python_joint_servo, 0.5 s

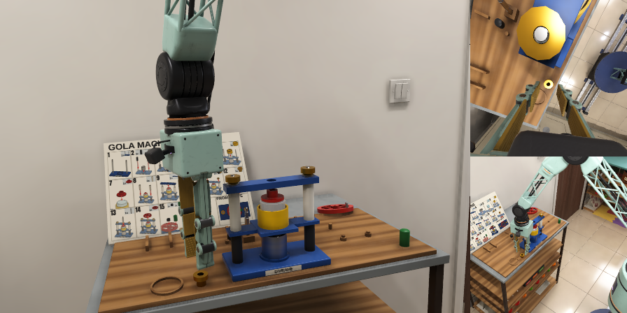R joints -6 44 107 0 28 91, 774 73 968, 0 0 -100, -100 -7 0, 50. Torso joints 234. Base. Camera 144 268 1270, 90 -41 -18, -42 -90 -6
arm.servo_j([-0.096, 0.768, 1.875, 0.006, 0.497, 1.595])
arm.gripper.move(0.050)
torso.move(0.234)
base.move(0.000, 0.000, 0.000)

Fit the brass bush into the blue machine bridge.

arm.servo_j([-0.095, 0.815, 1.877, 0.007, 0.448, 1.593])
